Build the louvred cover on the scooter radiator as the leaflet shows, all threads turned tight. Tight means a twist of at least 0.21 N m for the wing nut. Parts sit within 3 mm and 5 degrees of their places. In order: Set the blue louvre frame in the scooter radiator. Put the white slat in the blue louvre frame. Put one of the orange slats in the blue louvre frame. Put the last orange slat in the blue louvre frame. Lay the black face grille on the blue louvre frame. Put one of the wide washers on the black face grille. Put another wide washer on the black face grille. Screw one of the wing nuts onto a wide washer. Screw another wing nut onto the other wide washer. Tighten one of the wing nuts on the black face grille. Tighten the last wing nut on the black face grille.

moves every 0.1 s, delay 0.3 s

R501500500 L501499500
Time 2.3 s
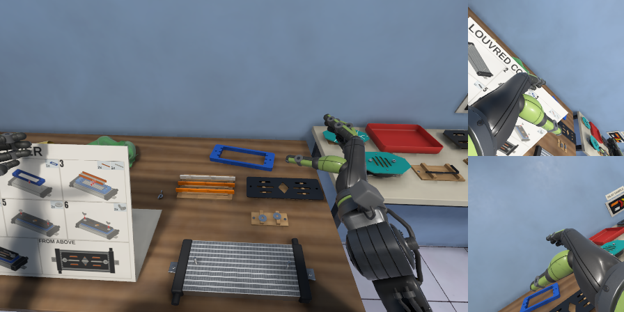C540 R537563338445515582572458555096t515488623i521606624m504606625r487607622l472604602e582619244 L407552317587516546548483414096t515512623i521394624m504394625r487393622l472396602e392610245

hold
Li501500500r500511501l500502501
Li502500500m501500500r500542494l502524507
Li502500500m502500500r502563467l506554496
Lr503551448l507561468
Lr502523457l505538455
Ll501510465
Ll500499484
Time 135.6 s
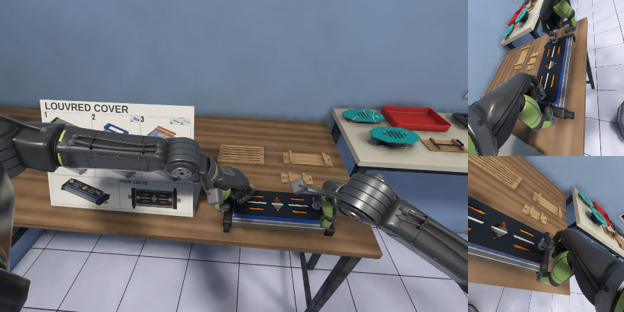C540 R553616330499600500529500596018t517524607i517572608m506543574r490540566l478539559e606586260 L496614339500600500416500446019t517476607i517427609m506456574r490460565l478461559e402548313

R494493516500452500500 L506494516500452501500i500501499
R494503515500452500500i500501500 L505505514500451502500i500499500
R498512509501457500500 L505514506499456502500
R503511506501482500500 L506511500500482501500
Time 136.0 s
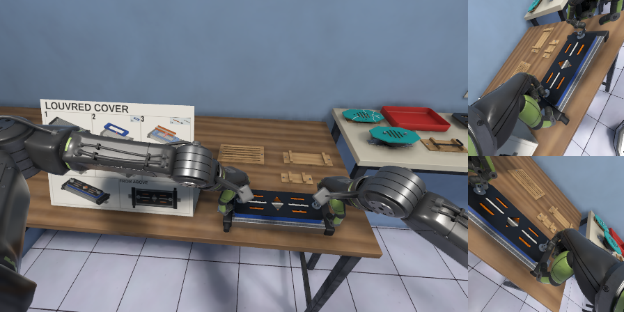C540 R554612333500600499476500597016t517524607i517568607m506543574r490540566l478539559e612580257 L497610341500600500457500410016t517476607i517432608m506456574r490460566l478461559e413550319

R506505504501510500500 L508505497500511500500e499500500
R506500499500525500500 L506501495500525499500e486494496
R509499496500528500500i499501500 L503499493500527499500
R508500493500529500500 L501499490500528499500
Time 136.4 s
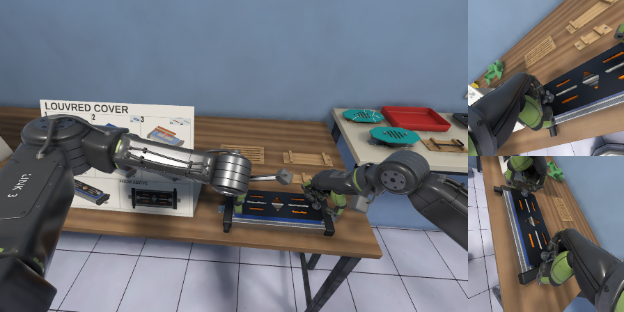C540 R553616336499600500439500579016t517524607i517569607m506543574r490540566l478539559e611580257 L500614343500600500497500400017t517476607i517431608m506456574r490460566l478461559e422554322

R507500490500529500500 L499499489500528499500
R502500487500528500500 L494499489500528499500
R497499485500528500500i500498500 L490498490500529499500i501504499
R491499487500528500500i500497500e488507512 L486499494500528499500e474493485
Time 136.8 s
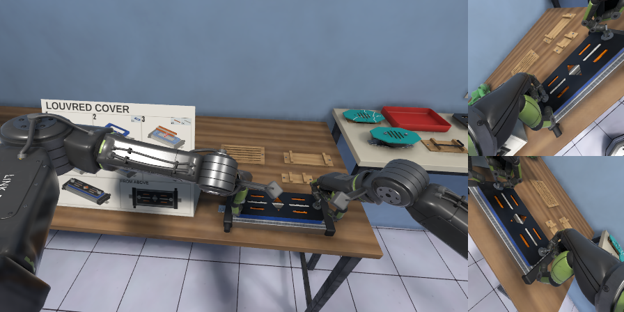C540 R557616335499600500476500597018t517524607i517571608m506543574r490540566l478539559e613582254 L501614341500600500458500409018t517476607i516428608m506456574r490460566l478461559e414552319

R487498490501525500500e485506516 L485498498500524499500i501506498
R493493495500501500500i500496499 L493493499500501499500e491503495
R502487501499473500500 L502487499500474500500i500505498e510508507
R502487509500457500500i501496499 L507488506500458502500e527505517
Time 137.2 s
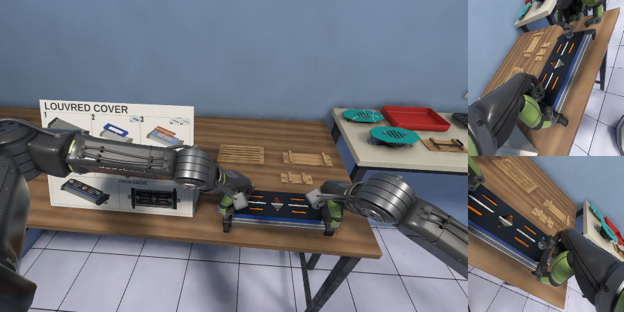C540 R555616330499600500518500598018t517524607i517572608m506543574r490540566l478539559e608585259 L497614339500600500425499434018t517476607i517428609m506456574r490460566l478461559e403550314

R495492516500453500500i500498499 L506493515500453502500i499500500e537502520
R494496514501467500500i500501500 L503498514500466501500i500498501e529501514
R496497506501486501500 L500499506500486500500
Li500498501
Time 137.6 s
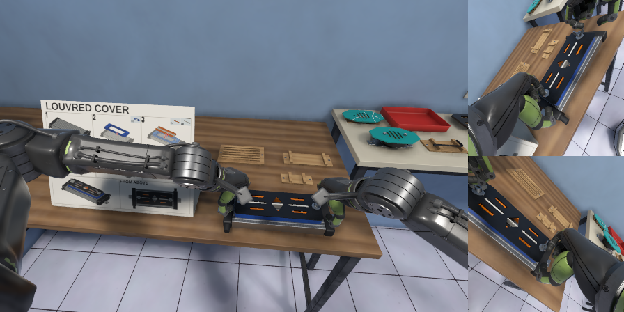C540 R554613332500600500478500598016t517524607i517568608m506543574r490540566l478539559e612580257 L498610341500600500455500411016t517476607i517433607m506456574r490460566l478461559e412552319

hold
L500499499
R500500500
hold
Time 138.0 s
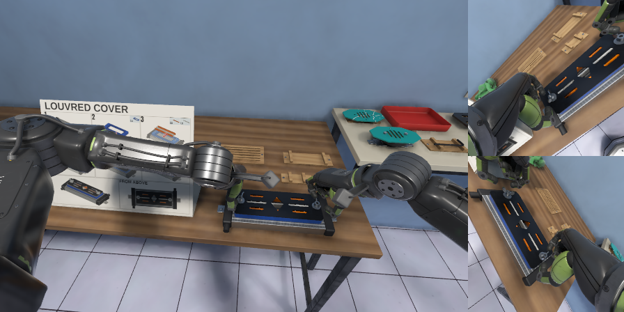C540 R553612335499600500458499591017t517524607i517569607m506543574r490540566l478539559e613579257 L498610343501600500475500403017t517476607i517431608m506456574r490460566l478461559e415552320

L500500500
L500500500
hold
hold
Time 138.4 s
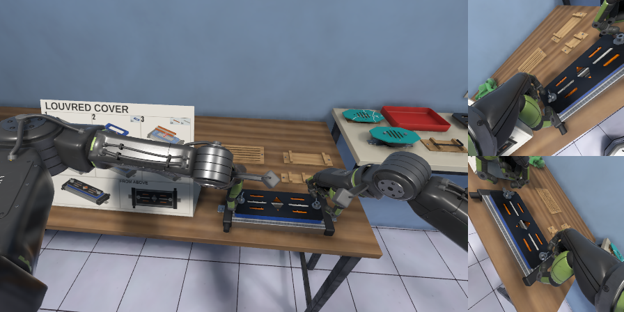C540 R553612335499600500458499591017t517524607i517569607m506543574r490540566l478539559e612579257 L498610343501600500475500403017t517476607i517431608m506456574r490460566l478461559e415552320

R500507501500481499500 L501507501500481501500
R501513503500468499500 L503514502500468501500
R505510505500486500500 L507511501500486501500
R507504504500512501500 L508504500500512500500
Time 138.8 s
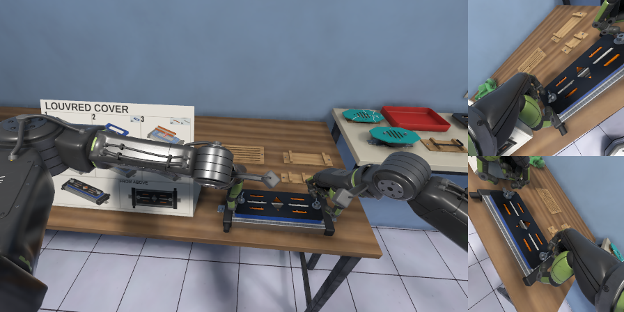C540 R553613335500600500448500586017t517524607i517569607m506543574r490540566l478539559e613579257 L498611344500600500486500401017t517476607i517431608m506456574r490460566l478461559e418553321

R506500499501526500500 L506499496501525499500e485494496
R508499496501528499500 L503498492501528499500
R507499492500528500500e501502495 L501498489500528499500i500501499
R506499490500529501500 L498498489500528499500
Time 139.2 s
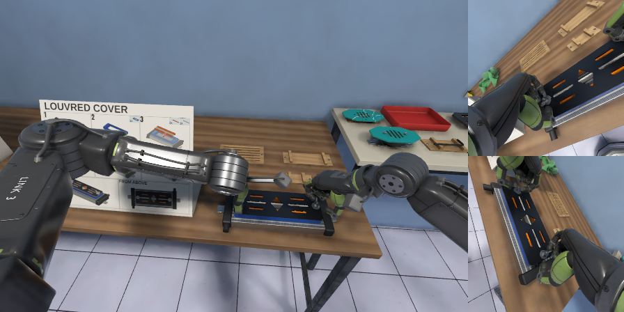C540 R555615336499600500452500588017t517524607i517570608m506543574r490540566l478539559e612579256 L501614344500600500482500402018t517476607i517429608m506456574r490460566l478461559e420554322

R501500487500528500500 L493499490500528499500i500504499
R496499485500528500500 L489499491500528499500i501504498
R490498487500528500500 L486498495500528499500i501505498
R488497490500523500500i500497499 L485498499500523499500i501506498
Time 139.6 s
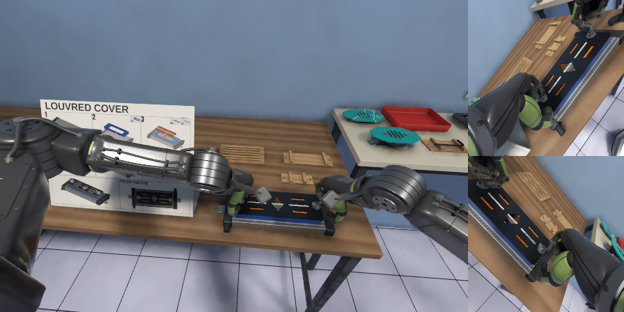C540 R556616333499600500493500600018t517524607i517571608m506543574r490540566l478539559e612582255 L500614340500600500443500418019t517476607i516427609m506456574r490460566l478461559e410553317

R494492496500498500500i500496499 L492493499500498499500i501508497
R501487502500471500500 L501487500500472501500
R500487510500456500500e512489490 L506489507500456502500i500505498e528508516
R494494516500451500500e507484500 L506495516500451502500i499501500e538509519
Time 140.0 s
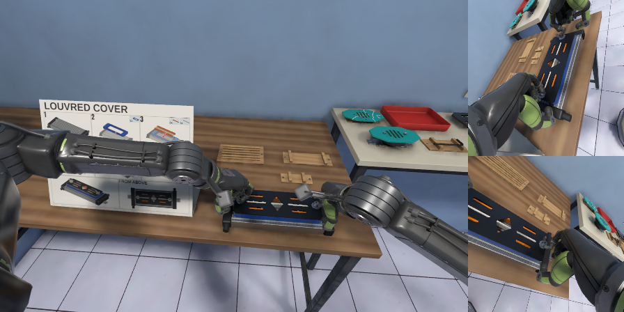C540 R554615329500600500517500599018t517524607i517571608m506543574r490540566l478539559e609584258 L496613339500600499425500434017t517476607i518430608m506456574r490460566l478461559e403551313

R495504515500452500500i500501500e503487505 L504505514500451501500i499497501e543509518
R499511510500458500500 L504513507500456501500e544510516
R502510505501482501500 L506511500500482501500e525508508
R506503504501510501500 L508504498500511500500i500499501
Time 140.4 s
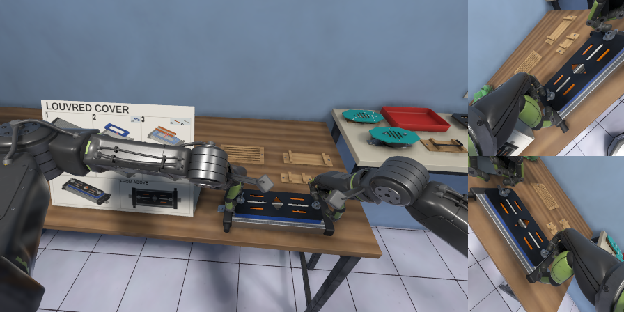C540 R553613335500600500451500587016t517524607i517568607m506543574r490540566l478539559e612578257 L498611344501600499483500401015t517476607i517433607m507456574r490460566l478461559e417555321

R507500499501525500500 L505501495501525500500
R508500496501529499500 L503500493501528499500
R507500493500528500500 L501499490500528499500
R506500490500528500500 L498499489500528499500e475494490
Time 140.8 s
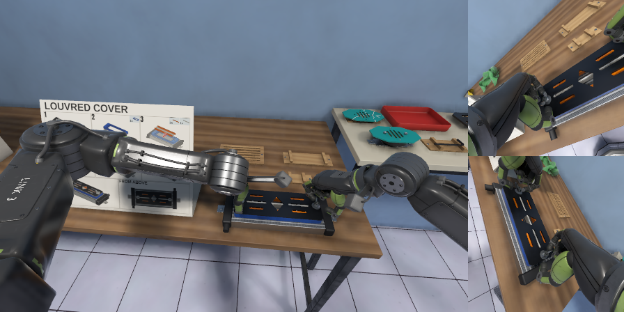C540 R554616336499600500451499587017t517524607i517570608m506543574r490540566l478539559e613579256 L501614344500600500482500402017t517476607i517430608m507456574r490460566l478461559e420556322

R502500487500528500500 L494499489500528499500i500502499
R496499486500528501500 L490498491500528499500
R490498487500528501500 L486499495500528499500i501504499
R487497489500525500500i500497500 L485498499500524499500
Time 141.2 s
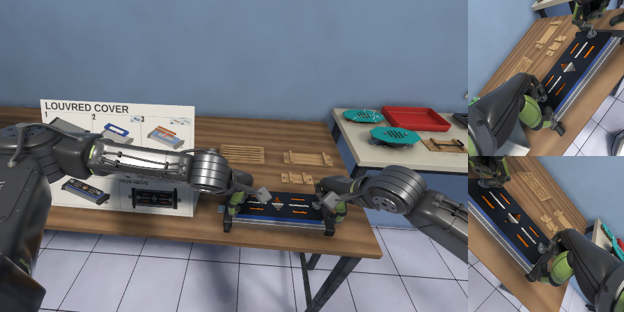C540 R557617333500600500492500600018t517524607i517571608m506543574r490540566l478539559e612582254 L500615340500600500444500417018t517476607i517428608m507456574r490460566l478461559e410555317

R494492495500501499500i500496499e489505510 L491493499500501500500i501508498e492503495
R501487501499474499500e515485491 L500488499500474501500i500508497e510506506
R501488509499457500500i500496499 L504489507500457501500i500506497
R495492516500451501500i500498499 L506493516500451501500i500502499
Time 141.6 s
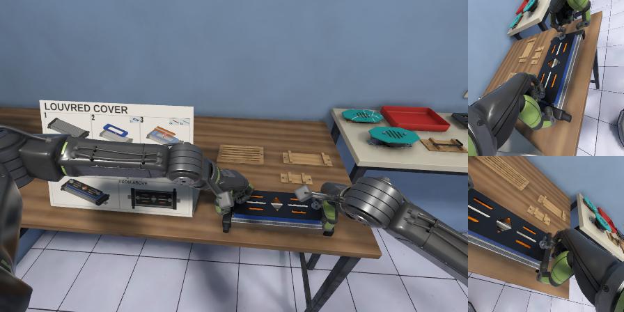C540 R554615329500600500518500598018t517524607i517571609m506543574r490540566l478539559e608585258 L496613339500600500424500435018t517476607i518428609m507456574r490460566l478461559e402554313

R494504515500452501500i500501500e503489503 L505504515499451502500i500498501
R498510510501456501500e500493505 L504512507500455502500
R502510506501478501500e499499502 L505511501501477501500
R505505504501506501500 L508505499501506500500i500499501
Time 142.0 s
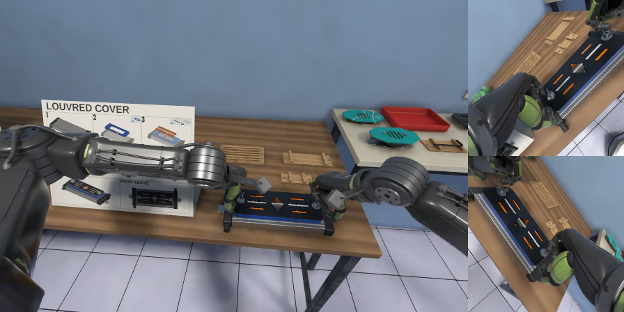C540 R553613335500600499453501588016t517524607i517568607m506543574r490540566l478539559e613578257 L498611344500600499481499402016t517476607i518433607m507456574r490460566l478461559e416557320

R506501501501523500500 L506500496500523499500
R508500498500528500500 L504499493500528499500e481495494
R508500494500529500500 L502499491500529499500e480492493
R507500490500529500500i499500500 L499499489500528499500i500501499
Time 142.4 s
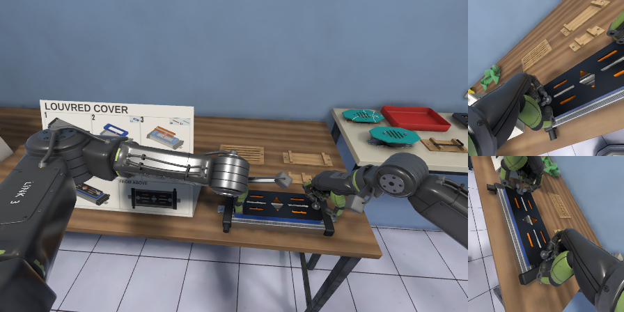C540 R554616336499600500449499586017t517524607i517569607m506543574r490540566l478539559e613578256 L501615344500600500485500401017t517476607i517430608m507456574r490460566l478461559e420559322

R502500487500528500500 L494499489500528499500
R497498486500528500500i500498500 L490498490501528499500i500502499
R491498487500528500500 L487499494500527499500i500504499
R488499489500527500500 L485499499500526499500i500505498
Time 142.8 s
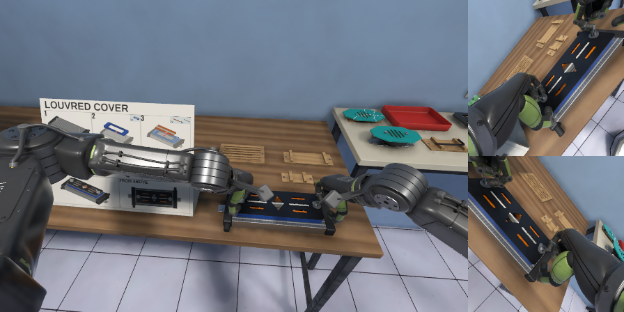C540 R557616333500600500490500599018t517524607i517572608m506543574r490540566l478539559e613580255 L500614340500600500445500416019t517476607i517428608m507456574r490460566l478461559e410556317

R492495493500507500500i500496499e495497507 L490495500500507500500i501507498e490493494
R500488499500480500500e512486491 L498489499500480501500i501508497
R502487507500462500500i501496499 L504488505500461502500i500506498
R496492514500454500500i500497499 L505492513500453501500
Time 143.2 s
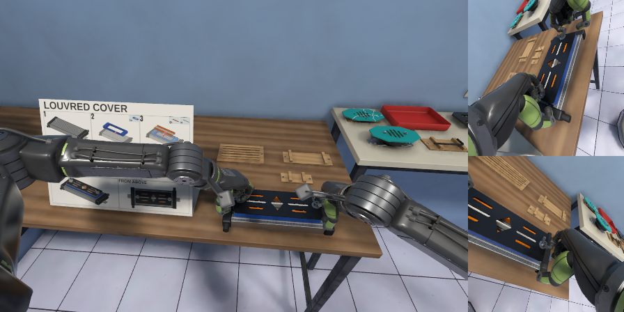C540 R554616329500600500520500598018t517524607i517571609m506543574r490540566l478539559e609582259 L496614339500600500422500437018t517476607i517428608m507456574r490460566l478461559e402554313

R493495515500461500500i500500499 L504496515500461501500i500499501
R496496509501480501500i500501500 L502498509500479501500i500497501
Ri500502500
hold
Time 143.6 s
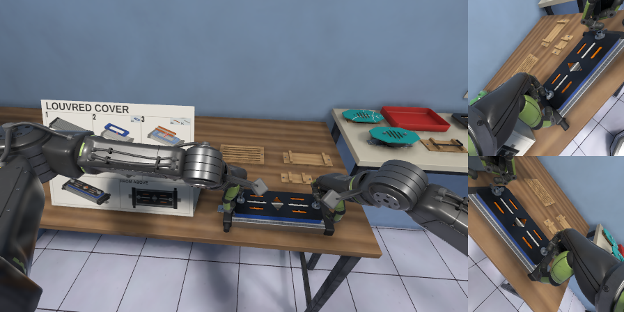C540 R553612334500600500463500593016t517524607i517568607m506543574r490540566l478539559e613577257 L498610343500600500470500404015t517476607i517434607m507456574r490460566l478461559e413555319

R499499499500500500500 L499499498
hold
hold
R500499499
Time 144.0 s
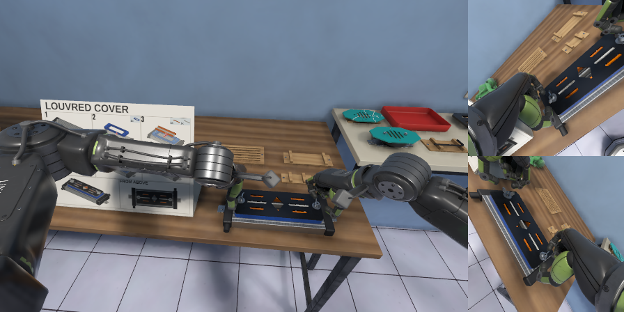C540 R553612335499600500458499591017t517524607i517569607m506543574r490540566l478539559e613577257 L498610344500600500476500403017t517476607i518431607m507456574r490460566l478461559e415555320

hold
R500499498
L499498499
hold
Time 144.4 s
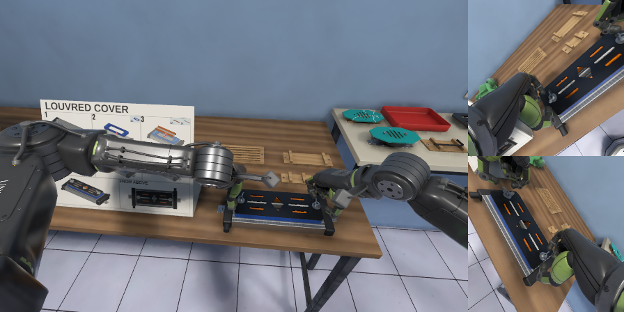C540 R552612335499600500458499591017t517524606i517570607m506543574r490540566l478539559e613577257 L498610344500600500475500403017t517476607i518431607m507456574r490460566l478461559e415555320

hold
hold
R500507501500482499500 L501506499500482500500e518501507
R501513503500467499500 L502512499500468501500e532508511
R505511505500485501500 L506510499500485501500e519509506
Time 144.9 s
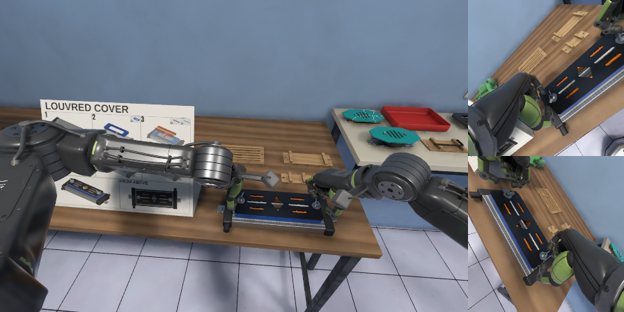C540 R553612335499600500458499591017t517524606i517570607m506543574r490540566l478539559e613577257 L498610344500600500475500403017t517476607i518431607m507456574r490460566l478461559e415555320

R507504505501511501500 L508504499500511500500e499501500
R506503499500524500500 L505502495500524499500e485498495
R508498496500528499500 L503498492501528499500e479498493
R507497493501528500500 L502497490501528498500i500501500e479495492
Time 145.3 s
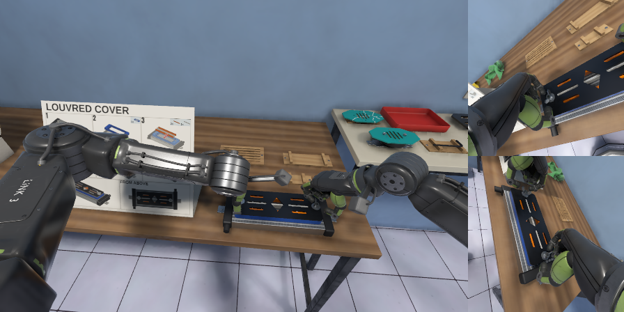C540 R553618336499600500439499579017t517524607i517570607m506543574r490540566l478539559e612579257 L499615344500600500497500400017t517476607i518431607m507456574r490460566l478461559e421558322

R505499489501528500500 L499499488500528499500
R501498486500528500500i499497500 L494497488500528499500i500503500
R497498486500528500500 L490498490500528499500i501506499
R491499487500528501500 L485499494500528499500i501507498
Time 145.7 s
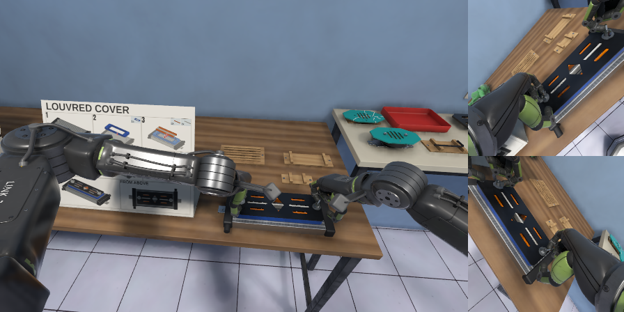C540 R557616334499600500476499597018t517524607i517571608m506543574r490540566l478539559e614579254 L501613341500600500458500409019t517476607i517427608m507456574r490460566l478461559e413555318

R487498489500525501500i500496499e484506516 L484499498500524499500i501508498
R492494495499502500500 L491494499500501500500i501509497
R501488501499475499500i500496498 L501488500500476501500
R502488508500459500500 L507489505499460502500e528497517
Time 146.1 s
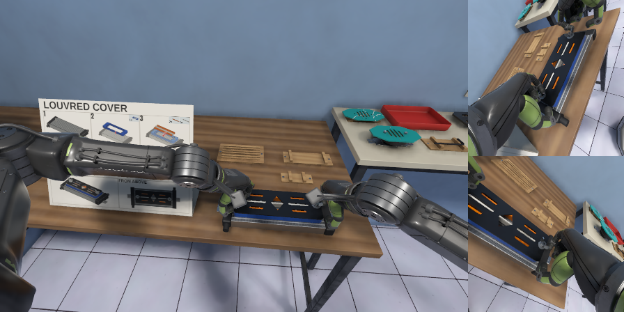C540 R554616330499600501517499598018t517524607i517571609m506543574r490540566l478539559e609582259 L496613339500600500424500434019t517476607i517427609m507456574r490460566l478461559e401553313

R495492515500452500500e508483498 L507493515499453502500i499499500e538498520
R495501515500452500500i500501500e503486503 L505502515500452502500i499497501e543504520
R497510511501455501500i500502501e499494505 L504511508500454501500i500496501e545510517
R501511506501475501500 L505512501i500497501
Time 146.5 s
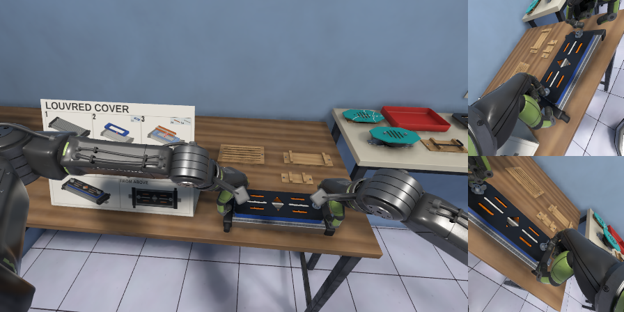C540 R554613332500600500480500598016t517524607i517567607m506543574r490540566l478539559e614576257 L497610341500600499454499411015t517476607i518435606m507456574r490460566l478461559e411553319

R505506504501503501500 L507507499501503501500
R507501501500522500500 L506501497501522500500
R507500498500528500500 L504499493500527499500
R507500495500529500500i499500500 L501499491500528499500e479497492
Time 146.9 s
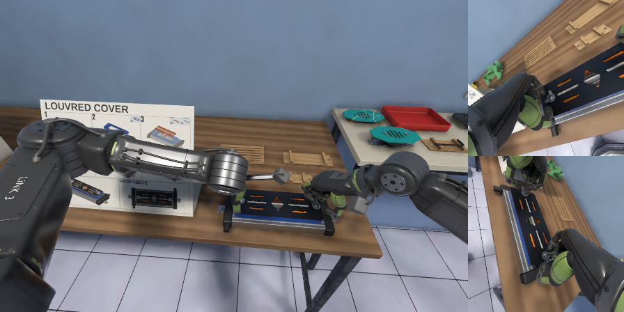C540 R553616336499600500437500578017t517524607i517569608m506543574r490540566l478539559e613575257 L499614343501600499500499400017t517476607i517431608m507456574r490460566l478461559e422556322

R507500491500529500500 L500499489500528499500e477495491
R504500487500529500500i499498499 L496499489501529499500i500503499e473496488
R499499485500528500500 L491499489500529499500i501505499e471496486
R492498486500527500500i500497499 L487499491499528499500i501508498e474494486
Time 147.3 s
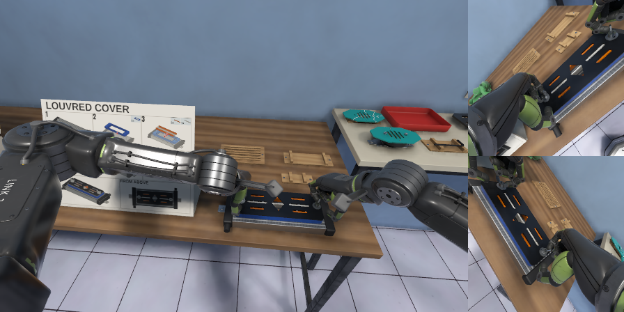C540 R556617335499600500473500596018t517524607i517571608m506543574r490540566l478539559e615577255 L501614342500600500461500408019t517476607i517427608m507456574r490460566l478461559e414555319

R487499488500527500500 L484500495500527499500i501511497e475494486
R491493493500510500500i500496499e487504512 L488495498500509500500i501511497e486502491
R499488499500482500500e510489492 L498489499500482501500i501510497e505507503
R502488507500461500500 L505489504499462501500i501505498
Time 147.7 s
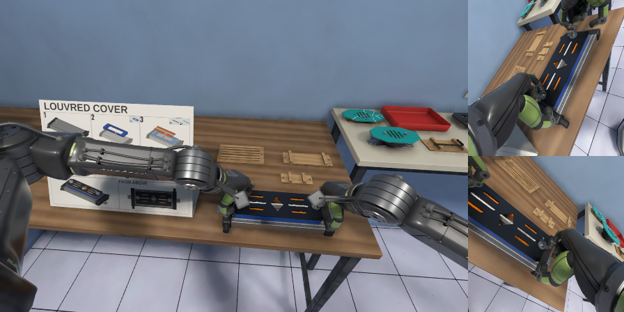C540 R555617330499600500514500599018t517524607i517571608m506543574r490540566l478539559e610580259 L497614339500600500426500432020t517476607i517425609m507456574r490460566l478461559e402552313

R497490514500453500500 L507492513500454501500i500500499
R494498516500453500500i500501500 L506500515500453502500i499496501
R496507512500455500500 L505509510500454502500i499495502e545508519
R500512507501468501500 L505512503500467501500e536507513
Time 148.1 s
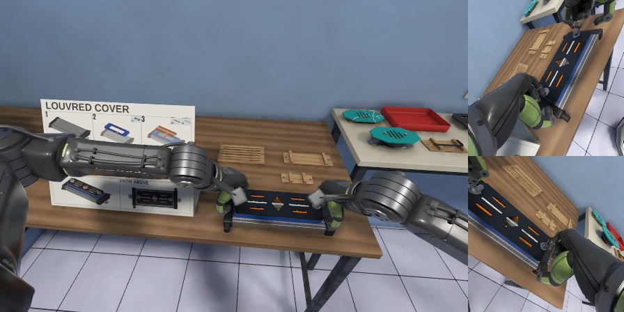C540 R554613331500600500484500599016t517524607i517568607m506543574r490540566l478539559e614576257 L497611340500600499450500413014t517476607i518436606m507456574r490460566l478461559e409555318

R504507505501496501500 L506508499500495500500
R506502502501518501500 L507503497500518500500
R507499498501526500500 L504499495501527500500
R508499495500528500500 L502498492501528499500
